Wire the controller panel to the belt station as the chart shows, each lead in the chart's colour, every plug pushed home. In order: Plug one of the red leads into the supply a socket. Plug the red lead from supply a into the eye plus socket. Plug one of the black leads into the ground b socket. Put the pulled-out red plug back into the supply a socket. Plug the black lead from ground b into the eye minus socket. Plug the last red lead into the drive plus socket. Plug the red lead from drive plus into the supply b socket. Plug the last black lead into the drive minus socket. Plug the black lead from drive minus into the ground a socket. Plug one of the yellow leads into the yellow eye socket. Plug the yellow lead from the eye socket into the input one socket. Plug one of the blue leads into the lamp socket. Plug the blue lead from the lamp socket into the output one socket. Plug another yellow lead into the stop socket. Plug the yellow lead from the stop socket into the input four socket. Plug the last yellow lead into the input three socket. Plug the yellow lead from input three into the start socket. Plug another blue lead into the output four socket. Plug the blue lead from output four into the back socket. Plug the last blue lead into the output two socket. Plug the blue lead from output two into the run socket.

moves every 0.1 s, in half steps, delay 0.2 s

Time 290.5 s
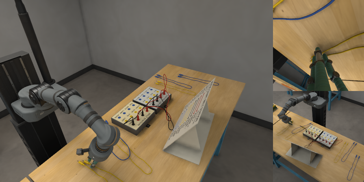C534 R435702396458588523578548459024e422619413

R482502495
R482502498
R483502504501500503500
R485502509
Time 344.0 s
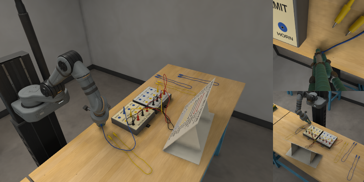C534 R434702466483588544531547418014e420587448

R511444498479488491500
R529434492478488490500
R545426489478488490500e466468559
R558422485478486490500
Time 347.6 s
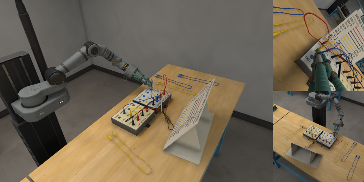C534 R515685547580548464543412479014e421611546

hold
R499504497499500504500
R501510496500500507500
R502510497
R501510498499500502500
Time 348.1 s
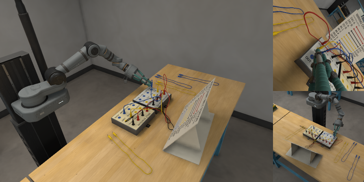C534 R515685546579550464545413479014e421611545

R499508502
R499508502
R499510502
R500510500
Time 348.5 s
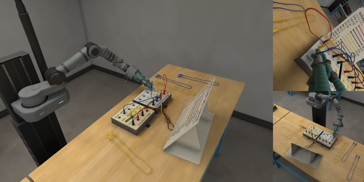C534 R515687546578551464547414480014e421613545

hold
hold
R499506497506500513500
R499506497510500525500
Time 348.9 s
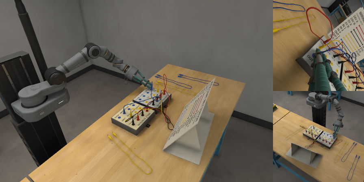C534 R515688546578550464546414480014e422613546

R499506497512500529500
R499502497512500529500
R499502497511502527500
R499502497512502525500
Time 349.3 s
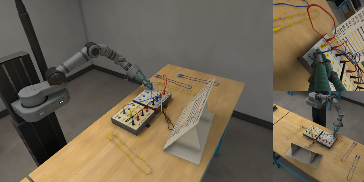C534 R515689546568565468560424474014e424610540

R499504497511500527500
R498506499511500524500
R498514499505500510500
R497522501498500499500
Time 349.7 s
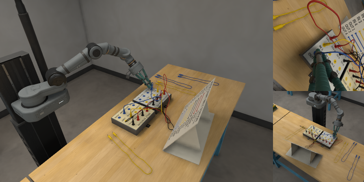C534 R516688546554580474573440467014e428613535

R497526501497500498500
R497526501
R498524499501500506500
R499516497501500506500
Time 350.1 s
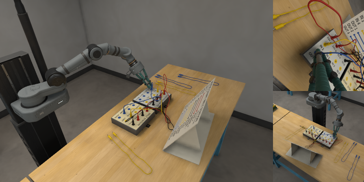C534 R515689546555580474573439468014e428613536

R499508497
R498502499
R498498499
hold
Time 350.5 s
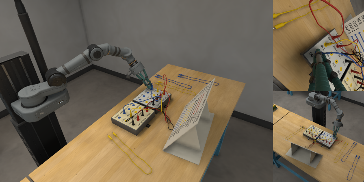C534 R516690546554581475574441467014e428613536

hold
hold
hold
hold
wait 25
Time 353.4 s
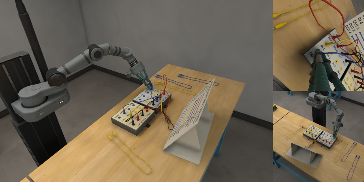C534 R515690546553581475574442467014e428613536

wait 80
R498498499500500500510
hold
hold
hold
